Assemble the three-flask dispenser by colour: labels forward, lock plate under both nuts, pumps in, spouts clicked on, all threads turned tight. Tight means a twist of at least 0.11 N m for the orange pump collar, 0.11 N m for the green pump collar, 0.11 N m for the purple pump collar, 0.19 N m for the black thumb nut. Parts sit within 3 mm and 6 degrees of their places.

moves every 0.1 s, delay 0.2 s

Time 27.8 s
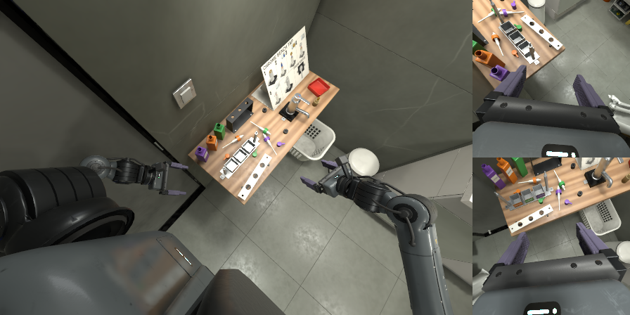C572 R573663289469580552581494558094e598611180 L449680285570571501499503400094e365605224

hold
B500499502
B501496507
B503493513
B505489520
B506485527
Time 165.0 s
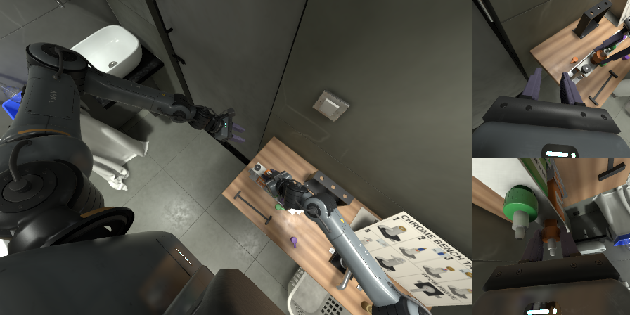C571 R534694296474581553413504451035e591619196 L507677334574567499498500400038e397582330

R500504500
hold
hold
R500500500
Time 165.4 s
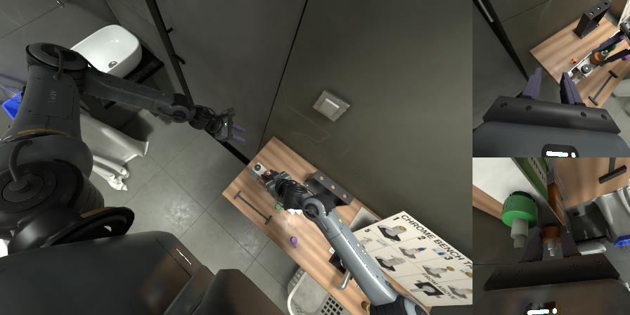C571 R534695296474581553413504451035e590619196 L507677334574567499498500400038e397582330

hold
hold
hold
R500500500500500500511
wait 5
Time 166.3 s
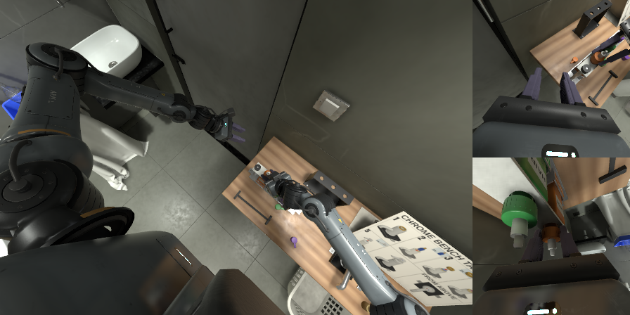C571 R534695296474581553413504451039e590619196 L507677334574567499498500400038e397582330

R499500500
hold
hold
R501494498
R503488496500499499503
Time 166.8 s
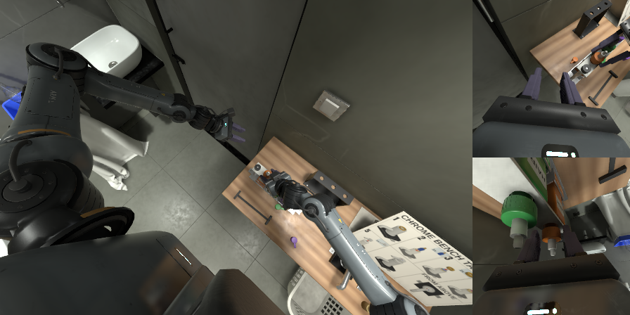C571 R534695296474581553413504450046e590619196 L507677334574567499498500400038e397582330

R504482495501493495500
R502479495502485490500
R501485498503475483500
R500494500504466477500
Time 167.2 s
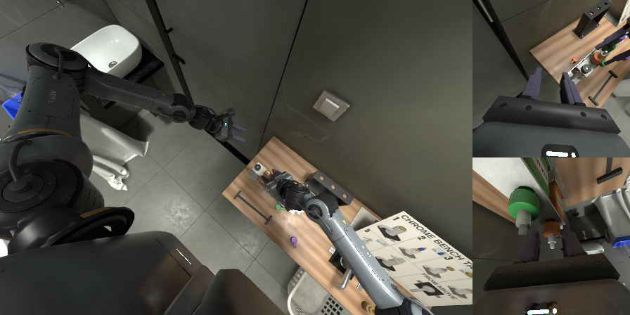C571 R535691295474581552416507447049e592617195 L507677334574567499498500400038e397582330

R499499501504462476500e504478526
R500500501504461476500
R500499501504461477500
R499499501503461478500
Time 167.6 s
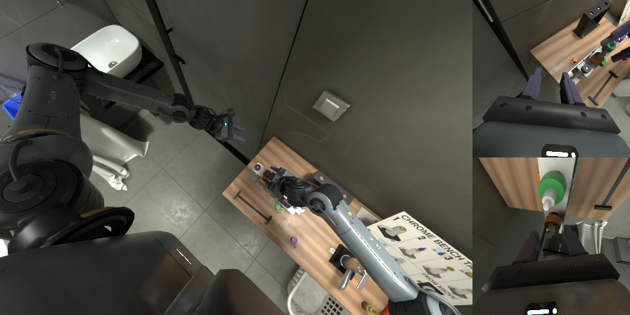C571 R535687294477586546455532417049e595608203 L507677334574567499498500400038e397582329

R500499500502460479500e497476528
R500498501501459481500
R500498501501459482500
R499499501501458482500
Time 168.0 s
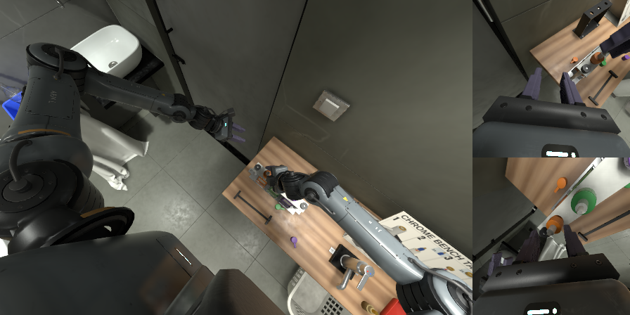C571 R535686294482591538522541412049e594599214 L507677334574567499498500400038e397582330

R499499500500458483500
R500498501500458485500
R500498501499457486500e487476524
R500499501499457486500
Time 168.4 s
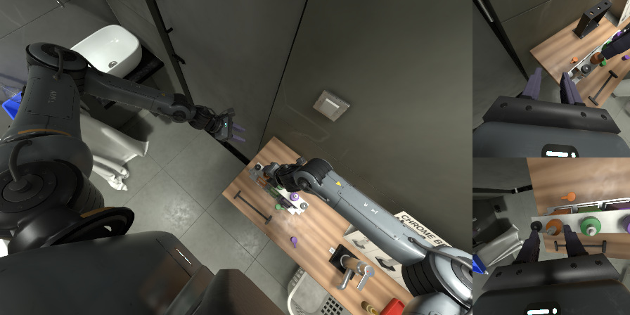C571 R535686295486595528579528446049e591589225 L507677334574567499498500400038e397582330

R499498501499457488500
R499498500498456489500
R500498500497456490500
R500499501497456491500e479479521
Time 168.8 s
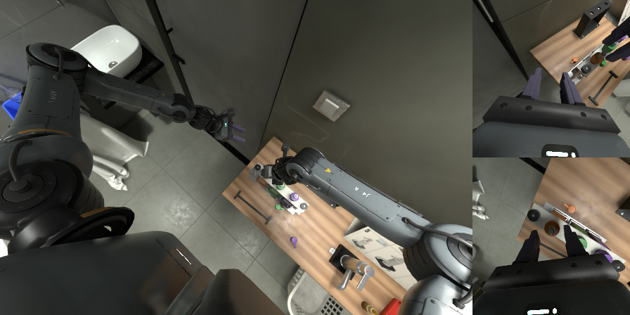C571 R535685295490598519599509507049e585580235 L507677334574567499498500400038e397582329

R500498500496456492500
R500498500496456493500
R499498501496458494500
R500498501496462495500e482490512
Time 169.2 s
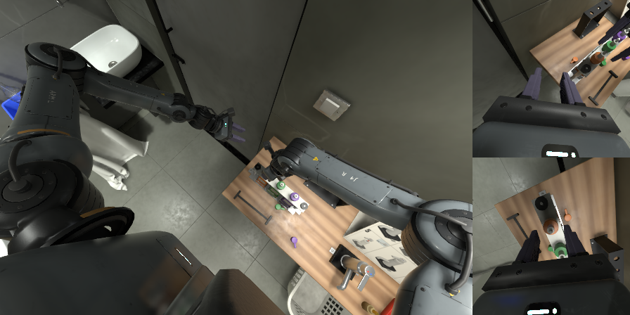C571 R535684295495599509574498567049e577570243 L507677334574567499498500400038e397582329

R500499500496472497500e490500507
R500500500497479498500
R499500500499470499500e498502501 Le501500500
R500499501500456500500
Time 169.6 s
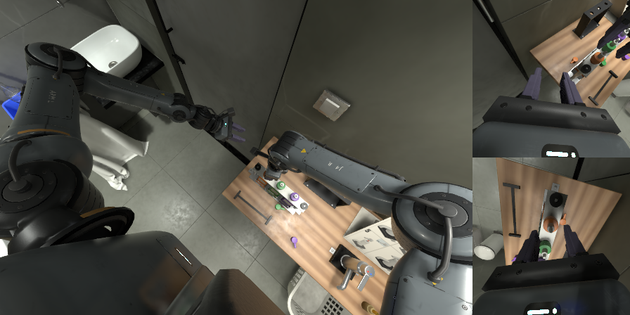C571 R535683295499600501527499596049e569566248 L507677334574567499498500400038e397582329

R500500500500449500500
R499501500500451500500
R500505499500469500500
R501509500
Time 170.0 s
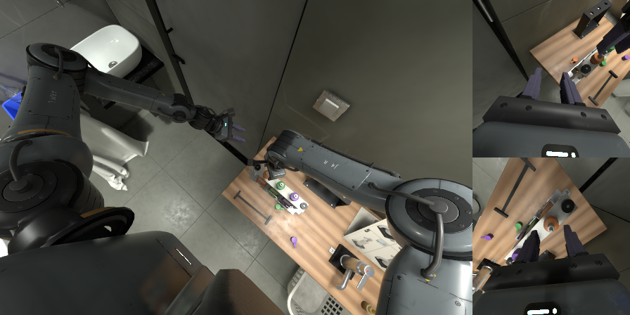C571 R535684296500600500468500595049e567564249 L507677334574567499498500400038e397582329

R500516500
R499522500500500500500
R499521500e498521501
R500516500e504522497
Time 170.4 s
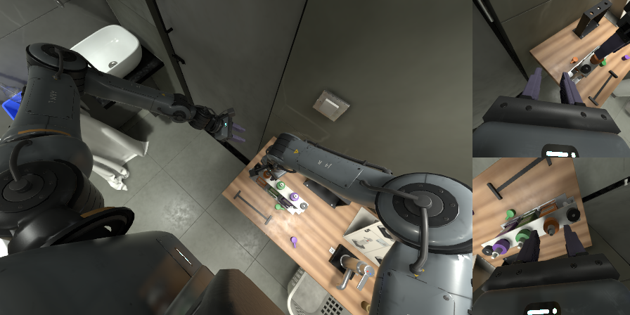C571 R535688296500600500443500582049e564565251 L507677334574567499498500400038e397582329

R501511500
R501507500500500500481
hold
R500501500
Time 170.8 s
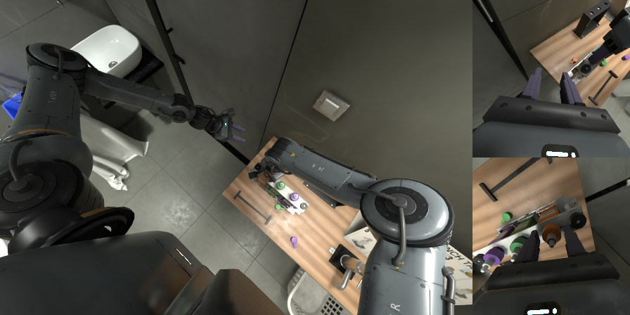C571 R535695295500600500443500582049e564573250 L507677334574567499498500400038e397582329

hold
hold
hold
hold
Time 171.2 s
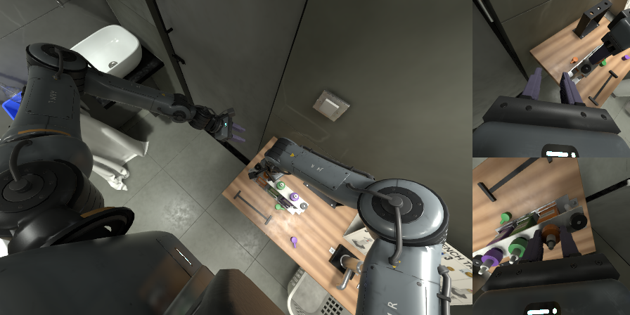C571 R535696296500600500443500582035e564574251 L507677334574567499498500400038e397582329

hold
R500501500500522500500
R500501500500544500500
R500501500500552500500
R500501500500553500500
R500501500501552500500
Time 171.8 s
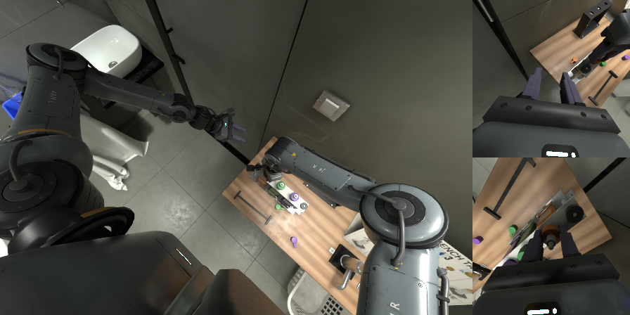C571 R535696295500600500482500598035e565577249 L507677334574567499498500400038e397582329

R500501501501552500500
R500501501500552500500
R500501501500552500500
R500501501501552500500
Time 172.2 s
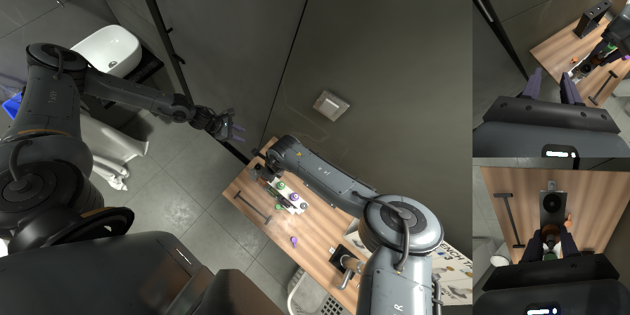C571 R535696295500600500557500582035e569584246 L507677334574567499498500400038e397582330

R500501501501552500500
R500501501501552500500
R500501501500552500500
R500501501500552500500
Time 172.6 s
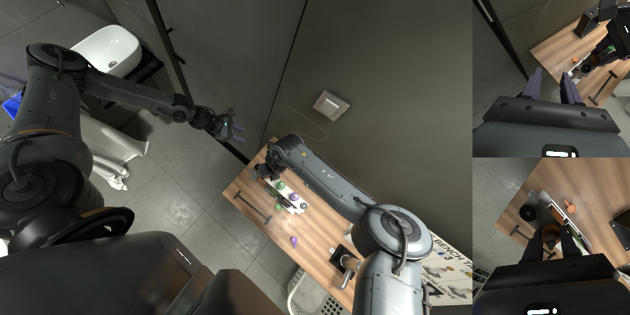C571 R534696295500600500599500517035e571592242 L507677334574567499498500400038e397582330

R500501501500551500500
R500501501501552500500
R500501501500552500500
R501501501500552500500e499507497
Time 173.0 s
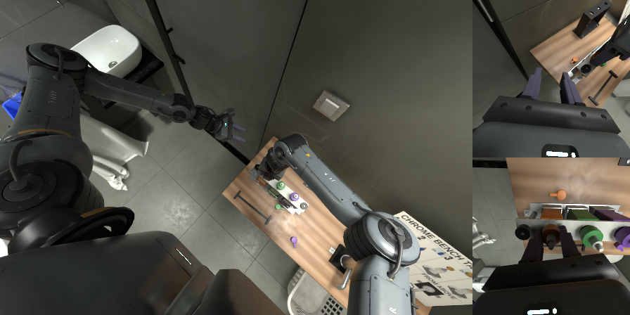C571 R534696295499600500582500442035e571599239 L507677334574567499498500400038e397582329

R500501500500552499500e499503499
R500501500500552499500e500500500
R500501500500551500500e500501500
R500501500500552500500e500500500
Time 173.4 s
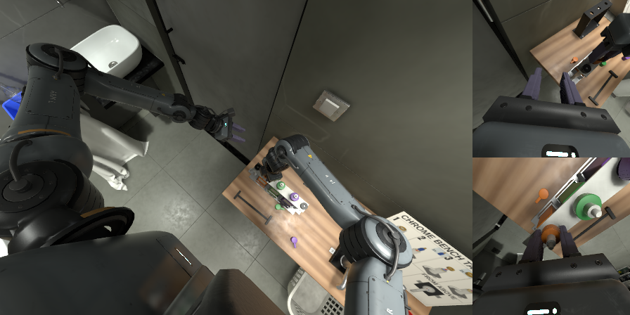C571 R534696295500600500516500401035e571603237 L507677334574567499498500400038e397582329

R500501500500552500500e500499500
R500501500500552500500e500501499
R500501500500552500500e500500500
R500501500500552500500e499501500
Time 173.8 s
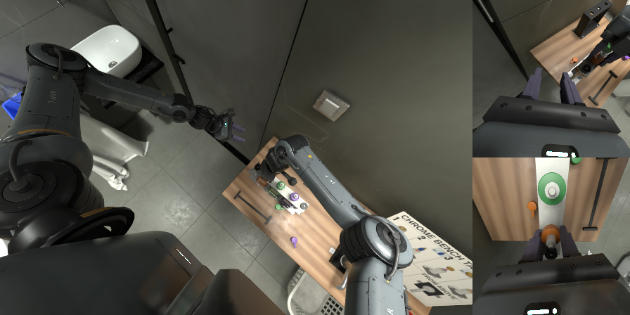C571 R535696295500600500442500419035e571602237 L507677334574567499498500400038e397582329

R500501500500552500500e499501500
R500501500500552500500e500500500
R500501500500552500500e500502499
R500501500500552500500
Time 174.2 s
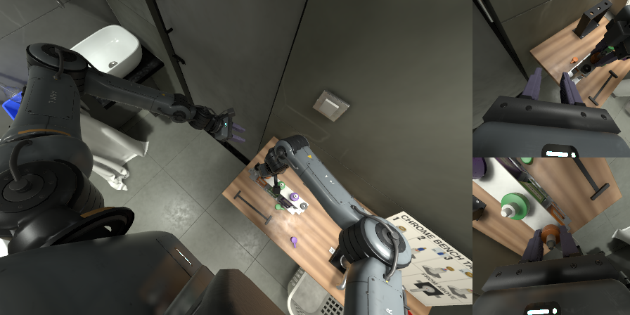C571 R535697295500600500401500485035e571603237 L507678334574567499498500400038e397583329

R500501500500552500500
R500501500500552501500
R500501500500548500510e498509495
R500501500500530500509
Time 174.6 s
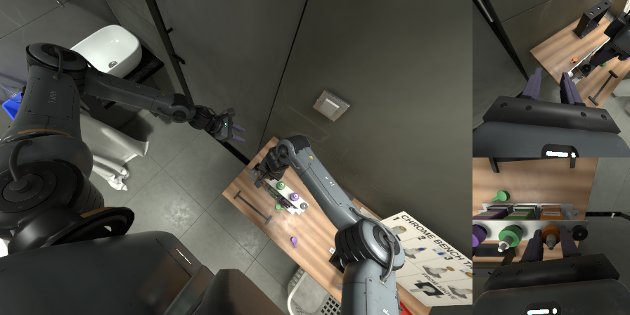C571 R535697295500600500420500559035e570606236 L507677334574567499498500400038e397582329

hold
hold
R499500501500496500500
R499500501500478500500
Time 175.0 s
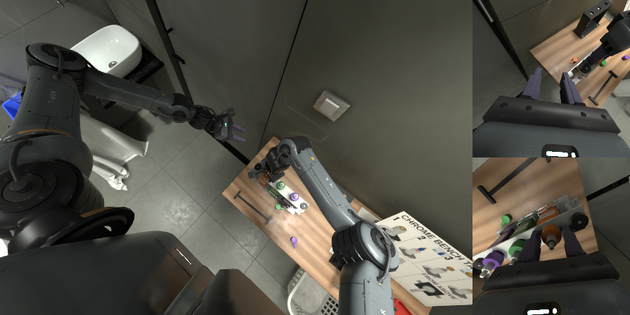C571 R535697295500600500446500584044e569609235 L507677334574567499498500400038e397582329

R500500500501459500500
R500500500501450500500
R500500500500448500500
R500499500500448500500e502484509
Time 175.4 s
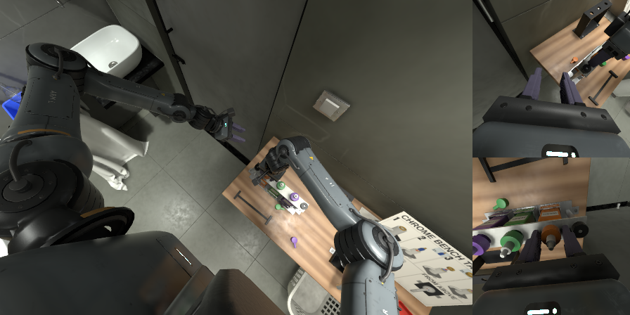C571 R535697295500600501417500555044e570607235 L507677334574567499498500400038e397582329

R500499500500448500500
R500500500500448500500
R500500500500448500500
R500500500500448500500
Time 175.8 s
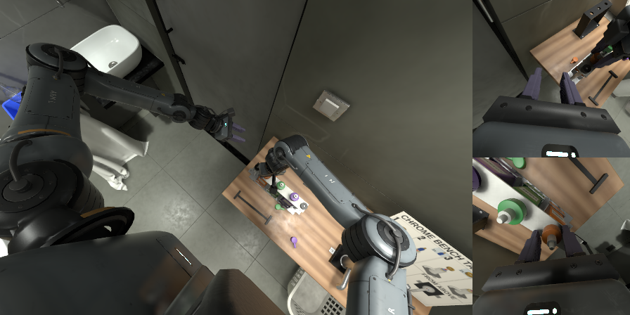C571 R535697296500600500402500479044e571601238 L507677334574567499498500400038e397582329

R500500500500448500500e499483508
R500500500500448500500
R500500500501448500500
R500500500501449500500
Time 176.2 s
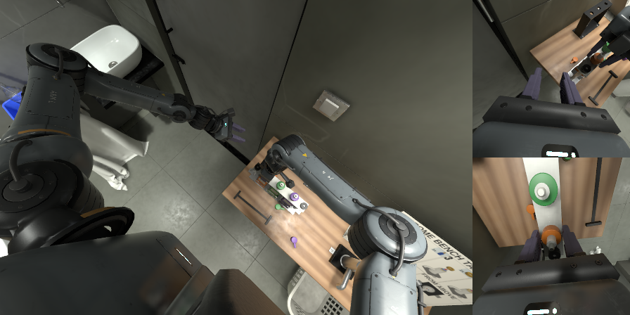C571 R535697295500600500446500416044e571595241 L507677334574567499498500400038e397582329

R501500500500449499500e496482508
R500499501500448499500
R499499500500448500500
R500500500500448500500
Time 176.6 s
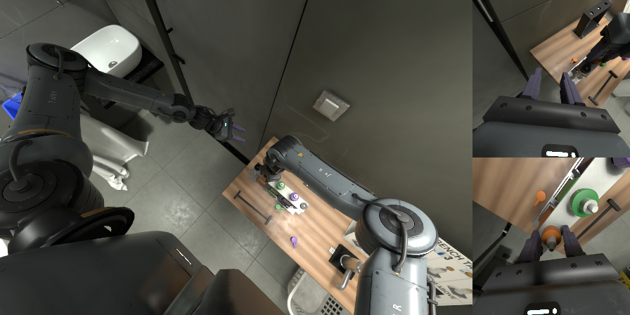C571 R535697296500600500522500402044e570588244 L507677334574567499498500400038e397582329

R501500500500448500500e495489506
R500500500500449500500e498495502
R499500500500449500500e499498501
R500500500500448500500e500498500
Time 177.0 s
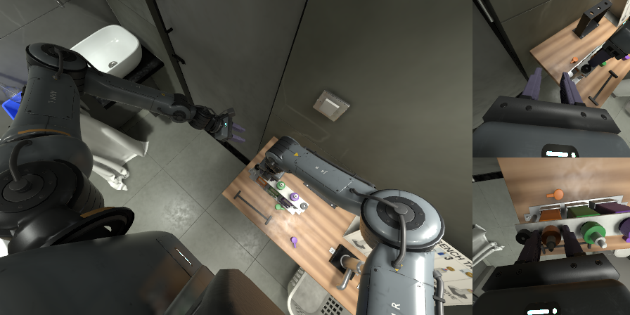C571 R535697296500600500585500447044e567581247 L507677334574567499498500400038e397582329

R500500500500448500500e501501499
R501500500500448500500e501502499
R500500500500448500500e500501500
R500500500500448500500e499499501
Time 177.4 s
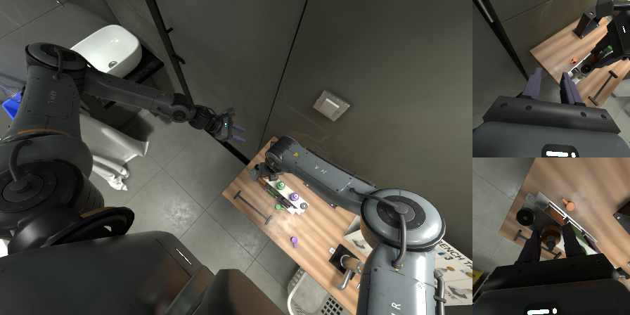C571 R535697296500600500597500522044e567581248 L507677334574567499498500400038e397582329

R500500500500449500500e500499500
R500500500500448500500e501501499
R500500500500448500500e501501499
R500500500500448500500
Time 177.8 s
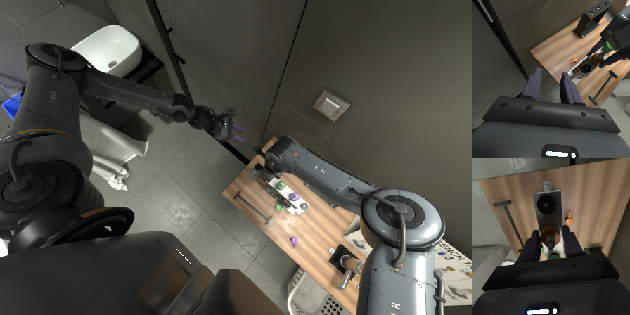C571 R535697296500600500553500585044e567580248 L507677334574567499498500400038e397582329

R500500500500448500500
R500500501500448500500
R500500500500452500500
R500500499500470500500
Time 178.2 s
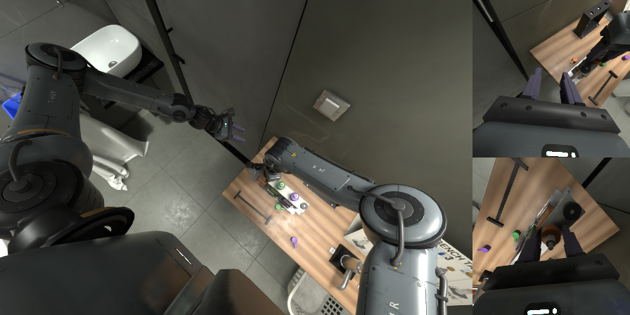C571 R535697296500600500477500597044e566577249 L507677334574567499498500400038e397582329

hold
R500500500500499500500
R500500501500500500486
hold
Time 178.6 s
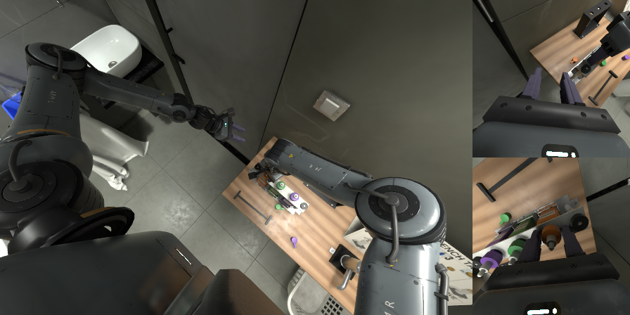C571 R535697295500600500444500583044e563573251 L507677334574567499498500400038e397582329

R500500500
hold
hold
hold
